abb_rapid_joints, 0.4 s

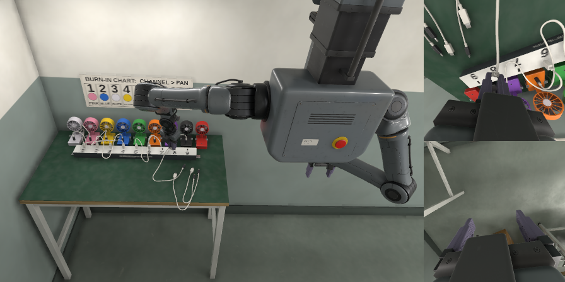R joints -25 25 -33 127 71 -96 -30, 219 -235 126, 0 0 -100, 0 -100 0, 94. L joints 63 69 -103 84 -38 -4 -112, 445 482 106, 20 -8 -98, 57 82 5, 15. Torso joints 600. Base. Camera -762 420 1133, 77 -9 -63, -7 -100 7
T_ROB_R: MoveAbsJ [-24.7,25.4,-32.5,126.6,70.6,-96.3,-30.4], vmax, fine, tool0;
T_ROB_R: g_MoveTo 94.0;
T_ROB_L: MoveAbsJ [63.2,68.6,-103.4,83.7,-38.3,-3.8,-112.0], vmax, fine, tool0;
T_ROB_L: g_MoveTo 14.8;
Set_torso [599.5];
Set_base [0.0,0.0,0.0];

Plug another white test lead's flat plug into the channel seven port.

T_ROB_R: MoveAbsJ [-24.7,25.8,-32.7,126.9,70.4,-96.5,-29.9], vmax, fine, tool0;
T_ROB_L: MoveAbsJ [69.4,57.8,-105.7,72.3,-55.1,-4.2,-117.2], vmax, fine, tool0;
T_ROB_L: g_MoveTo 0.0;
Set_torso [598.2];
